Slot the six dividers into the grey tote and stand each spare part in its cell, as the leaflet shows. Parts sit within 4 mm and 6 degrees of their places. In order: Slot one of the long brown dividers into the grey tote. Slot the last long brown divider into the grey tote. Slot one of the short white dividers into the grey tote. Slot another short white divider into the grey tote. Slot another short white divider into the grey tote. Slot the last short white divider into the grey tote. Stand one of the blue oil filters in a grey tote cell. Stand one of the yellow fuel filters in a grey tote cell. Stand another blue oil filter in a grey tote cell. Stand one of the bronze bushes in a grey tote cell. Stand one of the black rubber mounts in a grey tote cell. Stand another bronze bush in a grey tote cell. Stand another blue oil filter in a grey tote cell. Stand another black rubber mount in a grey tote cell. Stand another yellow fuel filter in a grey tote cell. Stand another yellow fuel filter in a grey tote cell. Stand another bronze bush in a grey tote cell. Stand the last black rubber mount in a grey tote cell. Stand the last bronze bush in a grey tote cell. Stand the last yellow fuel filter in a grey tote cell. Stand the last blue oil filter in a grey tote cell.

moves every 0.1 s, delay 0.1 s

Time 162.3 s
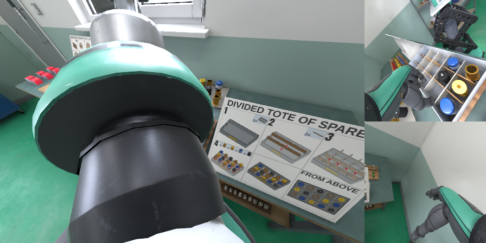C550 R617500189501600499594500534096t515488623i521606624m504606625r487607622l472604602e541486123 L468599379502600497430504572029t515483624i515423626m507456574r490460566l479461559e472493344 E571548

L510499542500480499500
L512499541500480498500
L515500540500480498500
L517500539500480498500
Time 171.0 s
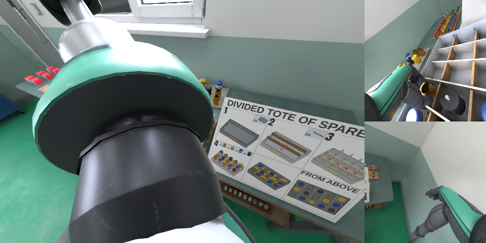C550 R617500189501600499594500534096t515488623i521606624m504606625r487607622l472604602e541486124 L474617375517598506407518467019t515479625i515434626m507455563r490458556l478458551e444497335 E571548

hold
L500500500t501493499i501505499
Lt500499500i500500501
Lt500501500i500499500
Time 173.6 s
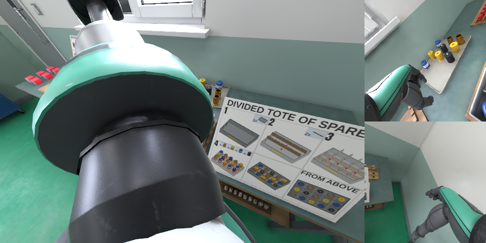C550 R617500189501600499594500534096t515488623i521606624m504606625r487607622l472604602e541486124 L462598420513599508418515445025t515481625i515425626m506456574r490459566l478461559e453502343 E571548

L534498544501486502500
L541498538501485502500
L547498532501484501500
L551498527500483501500
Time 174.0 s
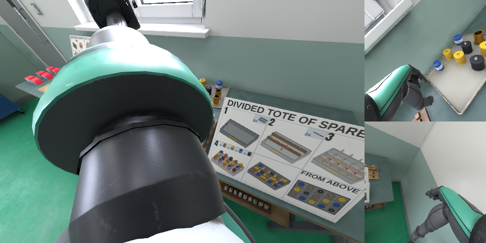C550 R617500189501600499594500534096t515488623i521606624m504606625r487607622l472604602e541486124 L474598438510599509430513429025t515481625i515425626m506456574r490459566l478461559e460509348 E571548

L553498524500483501500
L554500520500483501500
L554503517500483501500
L545510512500485501500
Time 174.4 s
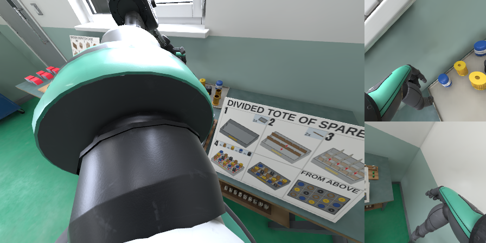C550 R617500189501600499594500534096t515488623i521606624m504606625r487607622l472604602e541486124 L494597448506599509449511415025t515481625i515425626m506456574r490459566l478461559e472510352 E571548

L528518506500489500500
L512518502500493500500
hold
L501502500
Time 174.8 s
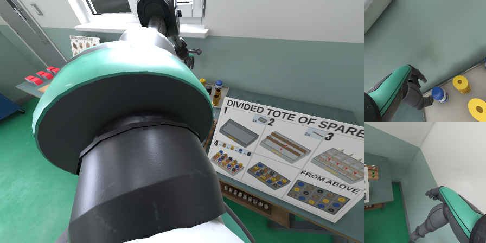C550 R617500189501600499594500534096t515488623i521606624m504606625r487607622l472604602e541486124 L506602451504600509464510407025t515481625i515425626m506456574r490459566l478461559e485514353 E571548

hold
hold
hold
L500509499t500502500i500498500
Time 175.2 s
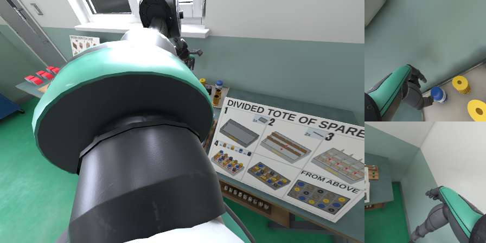C550 R617500189501600499594500534096t515488623i521606624m504606625r487607622l472604602e541486124 L507603451504599509464510407025t515481625i515425626m506456574r490459566l478461559e486514353 E571548

L500518499501500500500t500507500i500493500
L500524499t500507500i500493500
L501524499
L501522500
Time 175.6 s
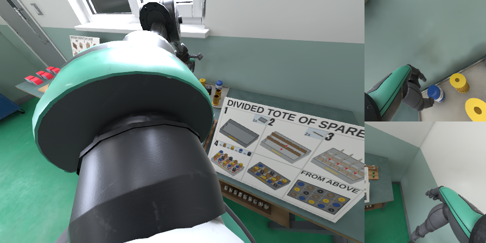C550 R617500189501600499594500534096t515488623i521606624m504606625r487607622l472604602e541486124 L507609451503599510464511407033t515486625i515420626m506456574r490459566l478461559e485518354 E571548

L500518500500500499500
L500510500
hold
hold
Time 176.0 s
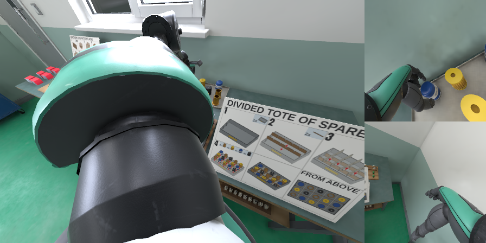C550 R617500189501600499594500534096t515488623i521606624m504606625r487607622l472604602e541486124 L506616451504599510464511407036t515488625i515418626m506456574r490459566l478461559e484525355 E571548

hold
Lt500493500i500505500
hold
L500500500i500505500
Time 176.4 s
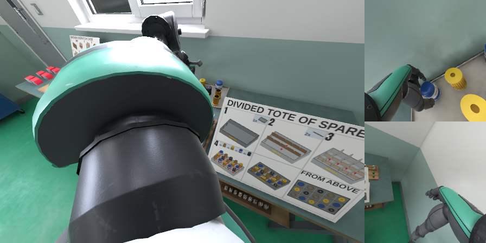C550 R617500189501600499594500534096t515488623i521606624m504606625r487607622l472604602e541486124 L507616451504599510464511407032t515485625i515421626m506456574r490459566l478461559e484525355 E571548

Lt500495500i500506500
Li500506500
Lt500496500i500506500
Lt500498499i500504499
Lt500493498i500508498m500500498r500500498l501500499
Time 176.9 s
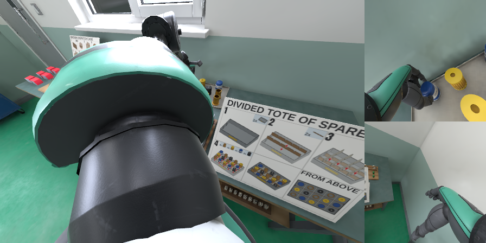C550 R617500189501600499594500534096t515488623i521606624m504606625r487607622l472604602e541486124 L507616451504599510464511407024t515481625i515426626m506456574r490459566l478461559e484525355 E571548

Lt501489497i501512497m501500497r500500497l501500497
Lt501488498
L500493500t501488498m500500497r500500497l501500497
L500481500m500500497r500500497l501499498
L503465497500501500500m500500497l501499498
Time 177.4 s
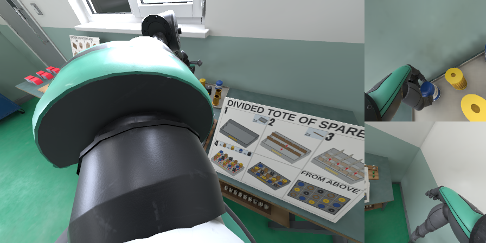C550 R617500189501600499594500534096t515488623i521606624m504606625r487607622l472604602e541486123 L507615451504599510464511407023t515480624i515428625m506456570r490460563l479461556e484524355 E571548

L505453491500503500500m500500497r500500497l500500498
L510454480500507500500
L517468466500511501500m500500497r500499497l500500498
L523484454500514501500
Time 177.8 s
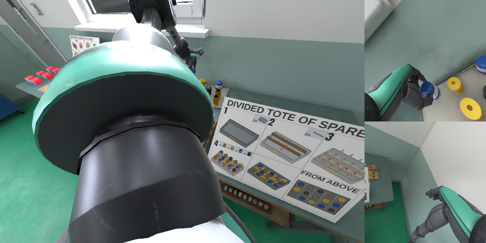C550 R617500189501600499594500534096t515488623i521606624m504606625r487607622l472604602e541486124 L510599446505599510458512410023t515480624i515428625m506456567r490460560l479460554e483509352 E571548

L525493449500516500500m500500497r500499498l500499498
L524497447499518500500
L521499446499520500500m500499498r500499498l500499499
L518499446499521501500
